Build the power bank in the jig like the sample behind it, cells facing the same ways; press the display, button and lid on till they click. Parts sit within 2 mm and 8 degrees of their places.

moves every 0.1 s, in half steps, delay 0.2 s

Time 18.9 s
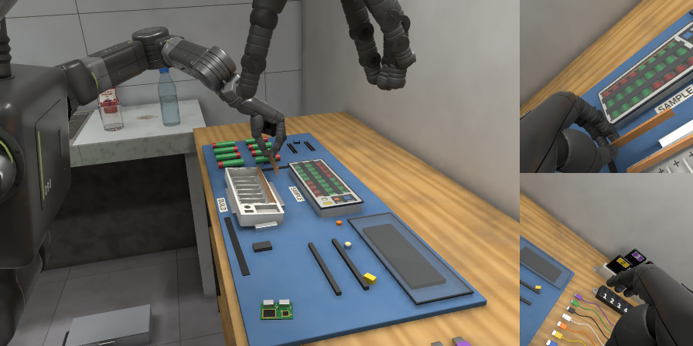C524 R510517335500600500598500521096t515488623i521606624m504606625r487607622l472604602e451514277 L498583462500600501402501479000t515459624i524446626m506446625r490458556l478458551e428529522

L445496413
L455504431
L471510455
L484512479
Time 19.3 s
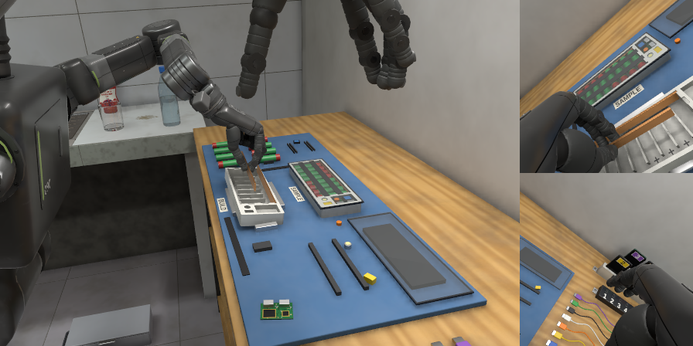C524 R510517335500600500598500521096t515488623i521606624m504606625r487607622l472604602e451514277 L487583444500600501402500479000t515459624i524446626m506446625r490458556l478458551e438525514

L493506493
hold
hold
hold
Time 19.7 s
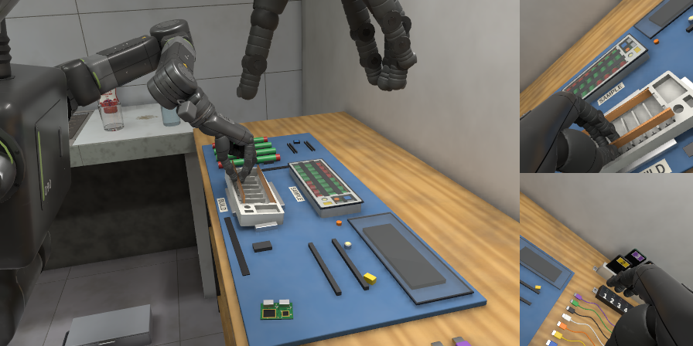C524 R510517335500600500598500521096t515488623i521606624m504606625r487607622l472604602e451514277 L483585437500600500402500479000t515459624i524446626m506446625r490458556l478458551e443525509

hold
hold
L499500504
hold
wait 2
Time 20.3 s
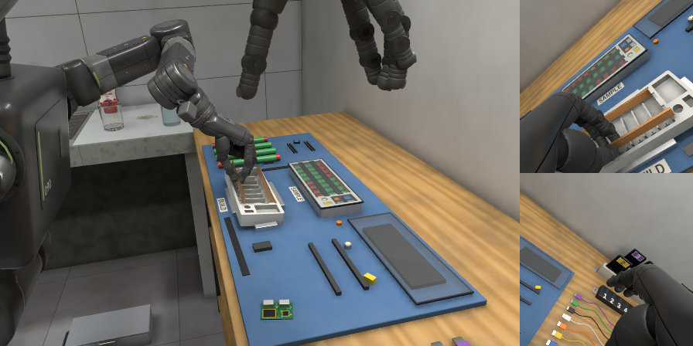C524 R510517335500600500598500521096t515488623i521606624m504606625r487607622l472604602e451514277 L483585437500600500402500479000t515459624i524446626m506446625r490458556l478458551e443525509

L496498501
L496500501497498494500
L493504502494498489500
L493506502493498485500
L493506502493498485500
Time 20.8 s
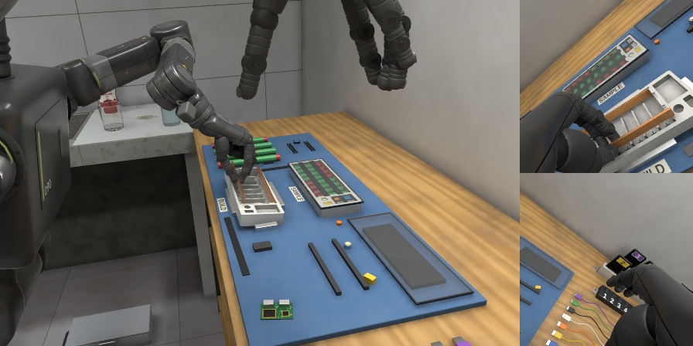C524 R510517335500600500598500521096t515488623i521606624m504606625r487607622l472604602e451514277 L483586437502600499402502478000t515459624i524446626m506446625r490458556l478458551e443525510

L494506503496498490500
L496510501
L496512501500498500500
L499498501500500500500
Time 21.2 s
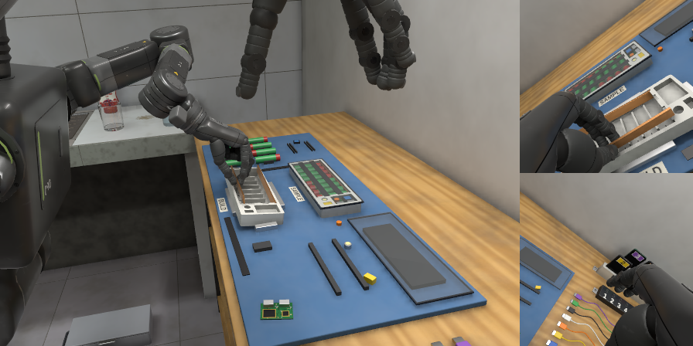C524 R510517335500600500598500521096t515488623i521606624m504606625r487607622l472604602e451514277 L482587437511599495403509477000t515459624i524446626m506446625r490458556l478458551e442528512

Li497511496m500509496r500499500
hold
hold
hold
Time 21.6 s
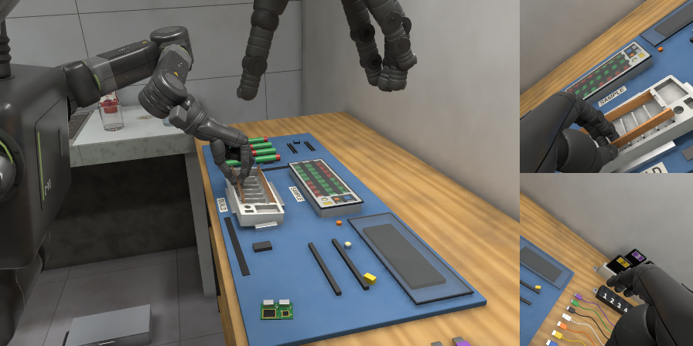C524 R510517335500600500598500521096t515488623i521606624m504606625r487607622l472604602e451514277 L482587437511599495403509477000t515459624i524446626m506445625r490458556l478458551e442529512

hold
L497494500
L497490500503500500500
L499492499507500501500
L499496499510500504500
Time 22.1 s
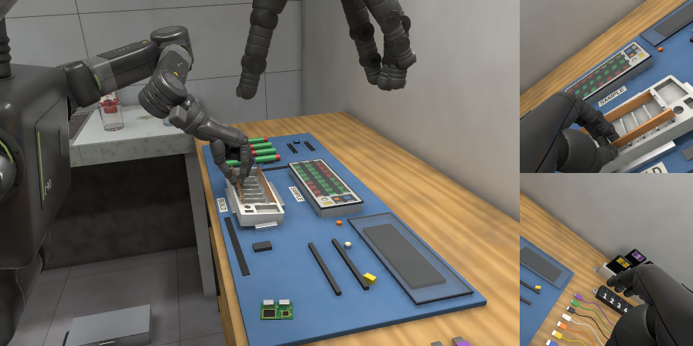C524 R510517335500600500598500521096t515488623i521606624m504606625r487607622l472604602e451514277 L482587437511599495403509477000t515459624i524447626m506446625r490457556l478458551e442529512

hold
L499496501503500500500
hold
L499498501
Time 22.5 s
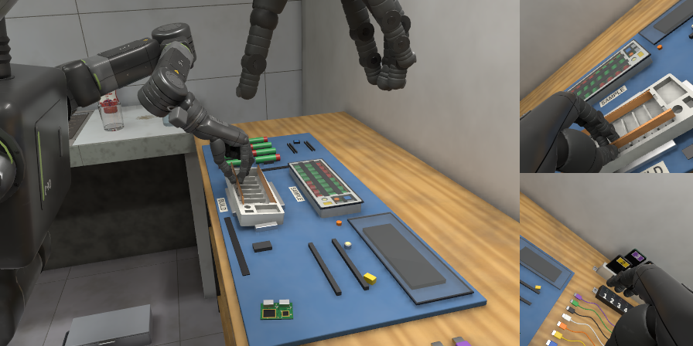C524 R510517335500600500598500521096t515488623i521606624m504606625r487607622l472604602e451514277 L482586437509600500403509477000t515459624i524447626m506446625r490457556l478458551e444527509

hold
L499502501496498499500
L499506504490498496500
L497508506490498496500
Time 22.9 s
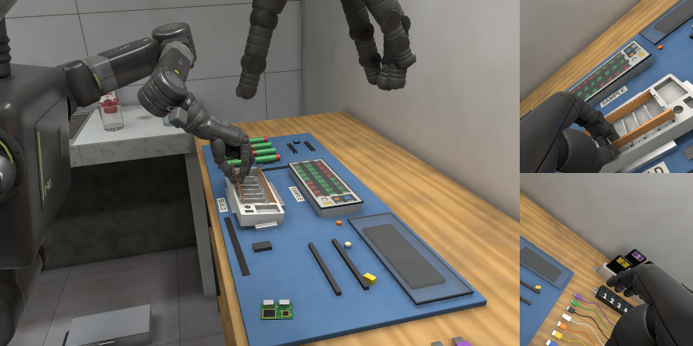C524 R510517335500600500598500521096t515488623i521606624m504606625r487607622l472604602e451514277 L482586437510600500403509477000t515459624i524447626m506446625r490457556l478458551e444527509

L499510504493498499500
L499510501
L494510500500496500500
L489506500500494500500
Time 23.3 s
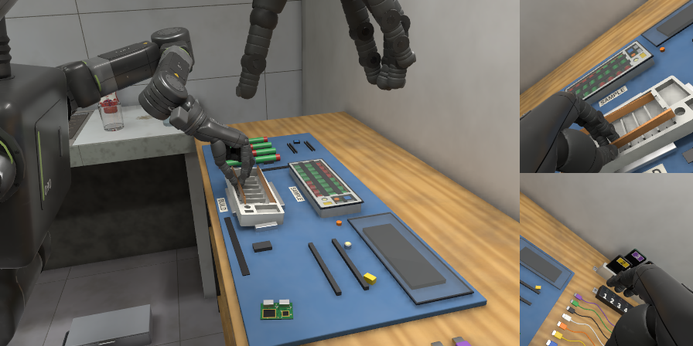C524 R510517335500600500598500521096t515488623i521606624m504606625r487607622l472604602e451514277 L483587437511599495404510475000t515459624i524447626m506446625r490457556l478458551e442529511

L486504503
L487504507
L490506510501500501500
L492508509504502501500
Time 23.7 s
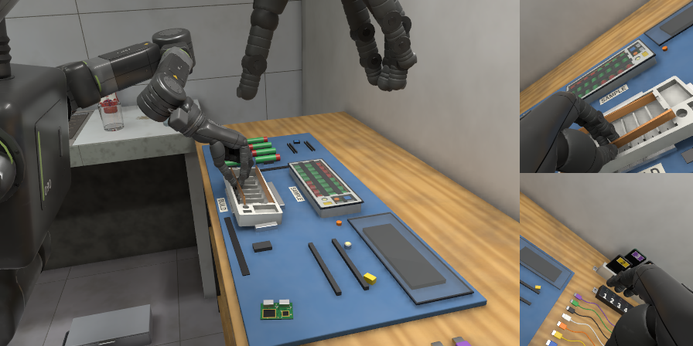C524 R510517335500600500598500521096t515488623i521606624m504606625r487607622l472604602e451514277 L482588437512599495404510472000t515458624i524446626m506445626r490457556l478458551e443530511

L493510504509506503500
L499498501499500499500
Lt501485494m499510495
hold
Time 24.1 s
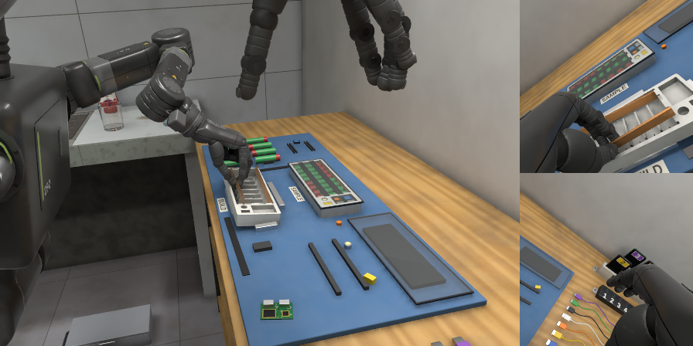C524 R510517335500600500598500521096t515488623i521606624m504606625r487607622l472604602e451514277 L482588438512599497404511475000t515458624i524446626m506445626r490457556l478458551e442530511

hold
hold
hold
L497494503
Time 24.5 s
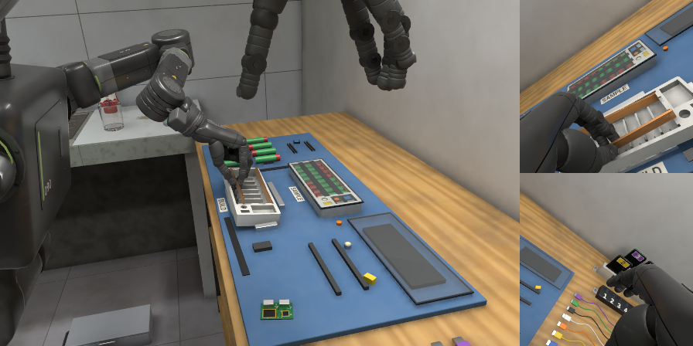C524 R510517335500600500598500521096t515488623i521606624m504606625r487607622l472604602e451514277 L482588438513599495404511473000t515459624i524447626m506445625r490457556l478458551e442530512

L497490503501500501500
L500486500504500501500
L501488499507502504500
L503492497509504503500
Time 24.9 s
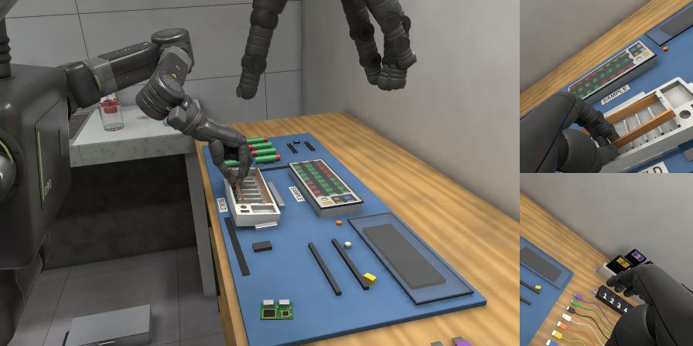C524 R510517335500600500598500521096t515488623i521606624m504606625r487607622l472604602e451514277 L482587438512599495404510473000t515459624i524447626m506446625r490457556l478458551e442530512

L503494497509504503500
hold
hold
hold
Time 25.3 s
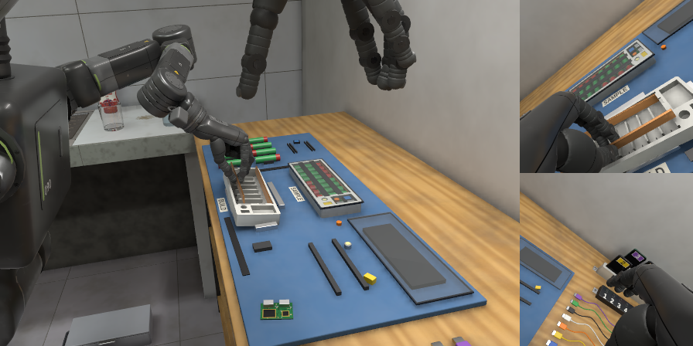C524 R510517335500600500598500521096t515488623i521606624m504606625r487607622l472604602e451514277 L482586438510600501404510475000t514459624i524447626m506446625r490457556l478458551e444528509

L497500500
L499504501494498497500
L499508501489498495500
L497510503
L497510503496500496500
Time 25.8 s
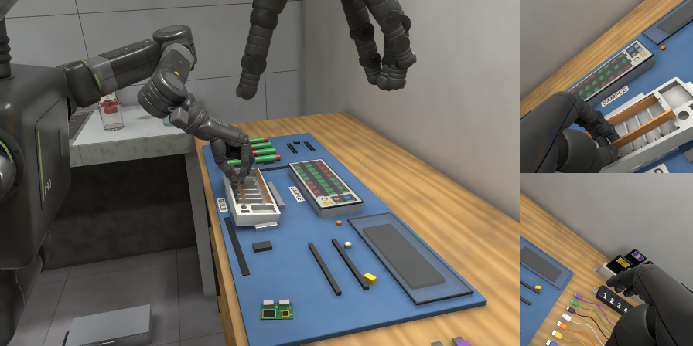C524 R510517335500600500598500521096t515488623i521606624m504606625r487607622l472604602e451514277 L483586437511599499404510475000t514459624i524447626m506446625r490457556l478458551e444528509

L496508501
L492504500500496500500
L490504502499494501500
L489504506
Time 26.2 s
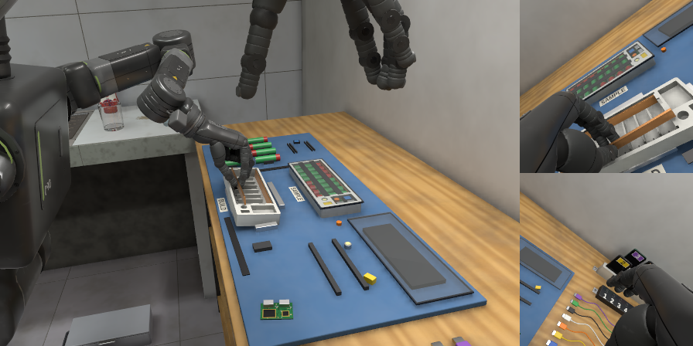C524 R510517335500600500598500521096t515488623i521606624m504606625r487607622l472604602e451514277 L482588437513599496404512474000t514459624i524447626m506446625r490457556l478458551e443531511

L490504510501498501500
L490504510503502503500
L492506506506504503500e501492496
L494508503509504503500
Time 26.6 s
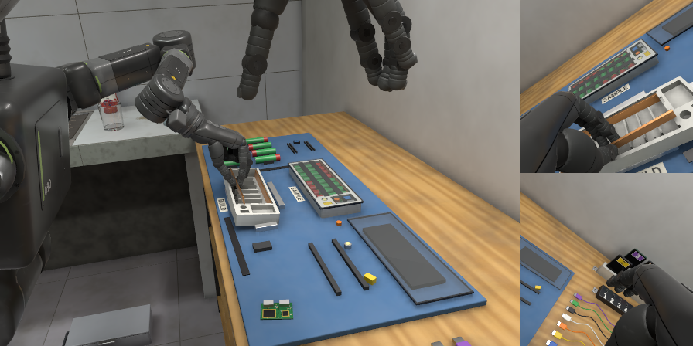C524 R510517335500600500598500521096t515488623i521606624m504606625r487607622l472604602e451514277 L482588438513599496405512472000t515459624i524447626m506446625r490457556l478458551e443531511

L497498503499500499500
L497498503494498500500
hold
hold
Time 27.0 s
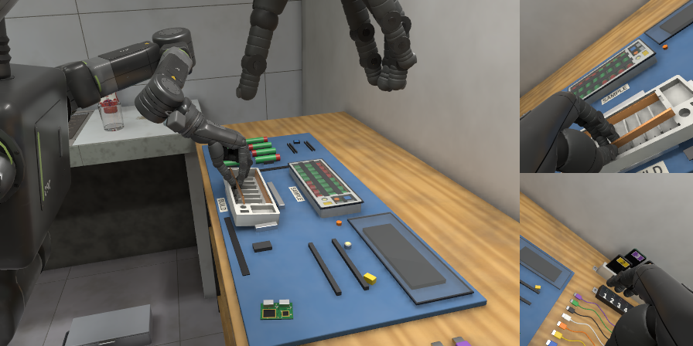C524 R510517335500600500598500521096t515488623i521606624m504606625r487607622l472604602e451514277 L482588438514599496404512473000t515459624i524447626m506446625r490457556l478458551e443530511

R497498500
hold
hold
L497494503
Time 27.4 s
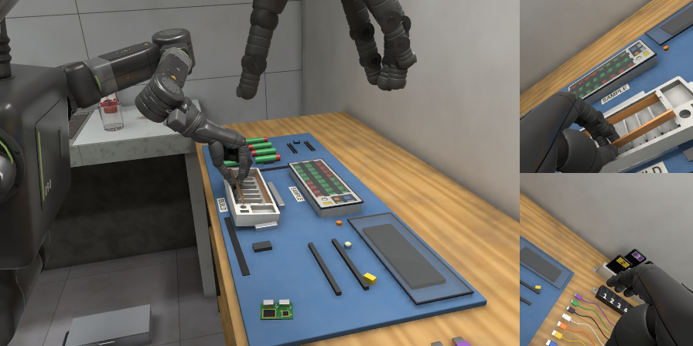C524 R510517335500600500598500521096t515488623i521606624m504606625r487607622l472604602e451514277 L482588438513599496405512473000t515459624i524447626m506446625r490457556l478458551e443530511

L497490503
L499486501504500501500
L501488499507502501500
L503492497510502501500
L503494497509502503500
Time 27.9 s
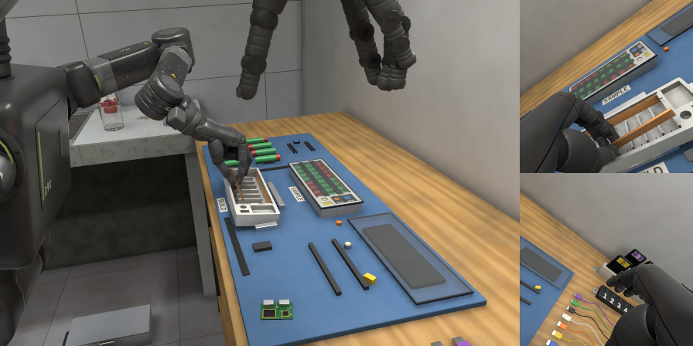C524 R510517335500600500598500521096t515488623i521606624m504606625r487607622l472604602e451514277 L482586438513599497404511473000t515459624i524447626m506446625r490457556l478458551e443529511

hold
L500498500
hold
hold
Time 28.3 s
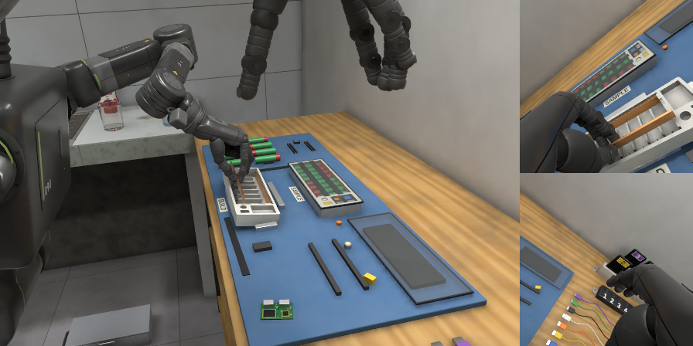C524 R510517335500600500598500521096t515488623i521606624m504606625r487607622l472604602e451514277 L482585438511599502404511474000t514459624i524447626m506446625r490457556l478458551e445527508

L494490497499500504500
L487482490497500509500
L474486475
L465498467
L471512475
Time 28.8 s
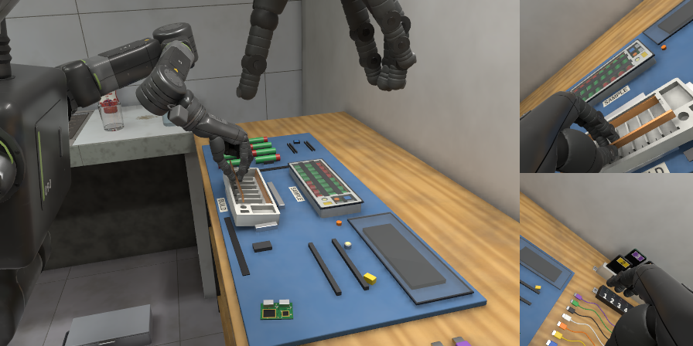C524 R510517335500600500598500521096t515488623i521606624m504606625r487607622l472604602e451514277 L482584437508600501404508474000t514459624i524447626m506446625r490457556l478458551e445526508

L486518489
L494514500499500501500
hold
hold
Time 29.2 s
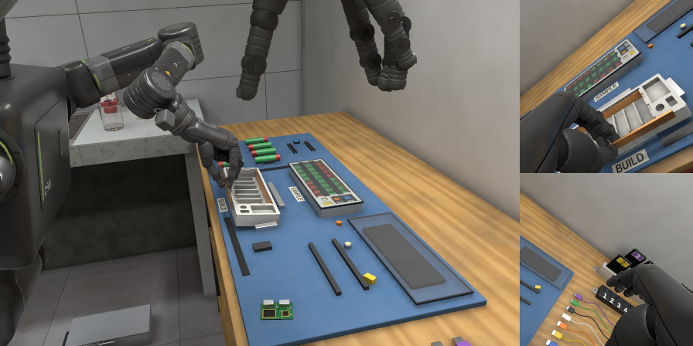C524 R510517335500600500598500521096t515488623i521606624m504606625r487607622l472604602e451514277 L477586431507600501404507474000t514459624i524447626m506446625r490457556l478458551e449527503

hold
hold
L500498500
L503498503
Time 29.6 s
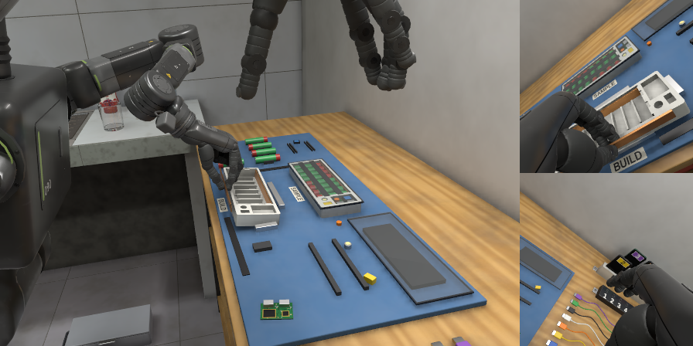C524 R510517335500600500598500521096t515488623i521606624m504606625r487607622l472604602e451514277 L477587432507600500404507474000t514459624i524447626m506446625r490457556l478458551e449528503

L506498503
L507498504
L509498503
L510498504
